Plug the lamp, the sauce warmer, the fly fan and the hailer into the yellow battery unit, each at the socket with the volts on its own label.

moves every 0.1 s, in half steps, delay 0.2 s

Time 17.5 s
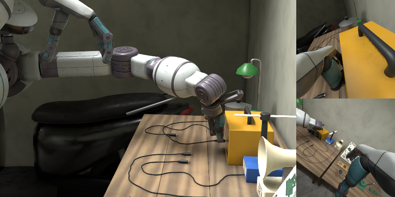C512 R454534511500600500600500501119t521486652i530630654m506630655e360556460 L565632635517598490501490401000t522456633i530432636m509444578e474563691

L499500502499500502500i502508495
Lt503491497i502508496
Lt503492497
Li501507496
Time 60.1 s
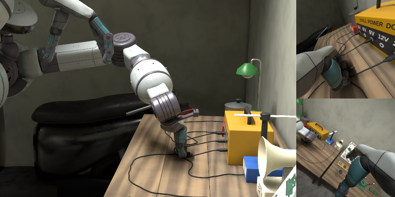C512 R454534511500600500600500501119t521486652i530630654m506630655e360556460 L530642625518598498488500401000t525458633i527431635m509446590e472551696

Lm500500496
Li501507496m500500496
hold
L503496499m500500496
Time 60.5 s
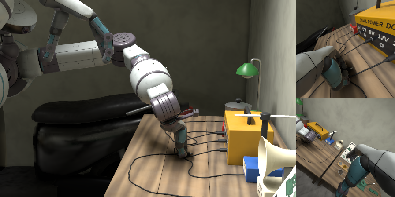C512 R454534511500600500600500501119t521486652i530630654m506630655e360556460 L530642626518598498488500401000t525458633i528431635m509446585e472551696

L509490500
L516480500500498500500i500507497m500499497
L525468500497492501500
L530460500496488500500t501493497m500499498
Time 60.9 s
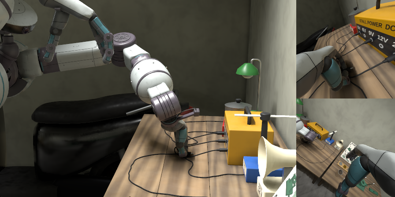C512 R454534511500600500600500501119t521486652i530630654m506630655e360556460 L532641626517598498488500401000t524458633i528431635m509446581e472551695

L532458499496486500500
L528464499496488500500
L522472498498492499500e497484489
L512484499498496499500
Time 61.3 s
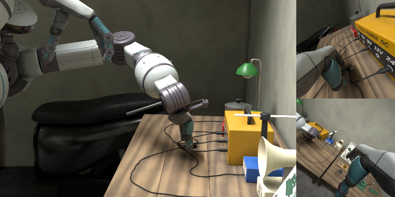C512 R454534511500600500600500501119t521486652i530630654m506630655e360556460 L538633625517598496497497400000t524458633i527431636m509445579e472549693

hold
L500502500
hold
hold
